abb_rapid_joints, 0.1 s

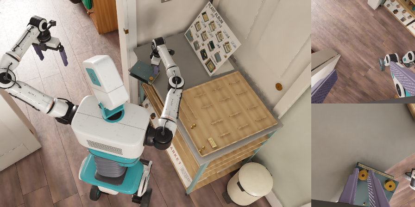R joints 91 3 -90 38 -89 91 127, 617 -77 54, 1 0 -100, -100 3 -1, 22. L joints 10 134 5 98 136 -98 9, 324 432 313, 0 0 -100, 0 -100 0, 128. Torso joints 313. Base. Camera -485 -298 1476, 51 10 -85, 26 -97 4
T_ROB_R: MoveAbsJ [91.5,2.6,-90.0,38.4,-89.5,91.1,127.5], vmax, fine, tool0;
T_ROB_R: g_MoveTo 22.4;
T_ROB_L: MoveAbsJ [10.4,133.8,4.7,97.7,135.6,-98.4,8.9], vmax, fine, tool0;
T_ROB_L: g_MoveTo 128.0;
Set_torso [313.3];
Set_base [0.0,0.0,0.0];

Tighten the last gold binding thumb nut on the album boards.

T_ROB_R: MoveAbsJ [91.6,2.4,-89.9,37.9,-89.4,91.2,127.8], vmax, fine, tool0;
T_ROB_R: g_MoveTo 13.4;
Set_base [0.0,0.1,0.0];
